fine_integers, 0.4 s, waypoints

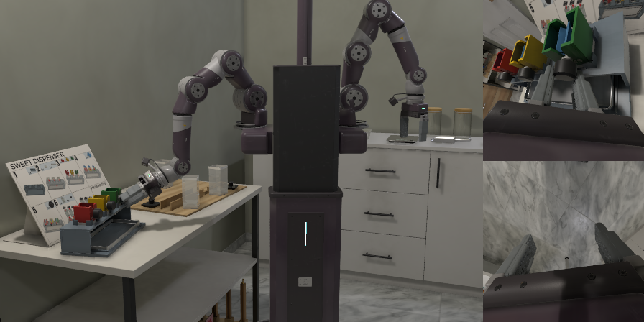R 52 -417 299, 0 0 -100, 92 40 0, 94. L -164 616 112, -37 81 -46, 70 -9 -71, 31. Base. Camera -1970 162 592, 98 3 -19, 3 -100 -1
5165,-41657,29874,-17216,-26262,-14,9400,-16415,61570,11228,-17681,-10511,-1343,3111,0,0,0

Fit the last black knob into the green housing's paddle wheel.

5174,-41661,29870,-17213,-26255,-10,9400,-16303,62139,11246,-17682,-10512,-1341,2177,8,-8,0
